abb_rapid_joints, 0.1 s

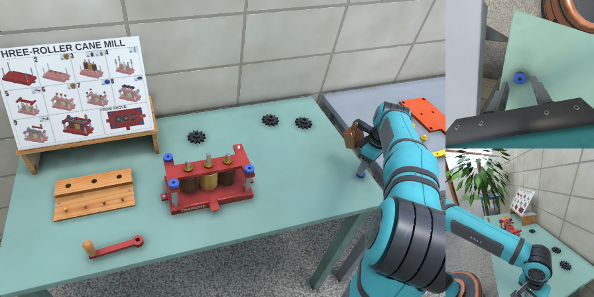R joints 64 6 105 0 69 -67, 343 -572 46, 0 0 -100, -5 100 0, 46. Camera 127 289 869, 51 -47 -72, -65 -76 4
MoveAbsJ [63.7,6.1,104.9,-0.1,69.0,-66.5], vmax, fine, tool0;
g_MoveTo 46.3;

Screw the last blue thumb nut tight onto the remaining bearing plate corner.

MoveAbsJ [63.8,6.2,105.2,0.1,68.6,-67.1], vmax, fine, tool0;
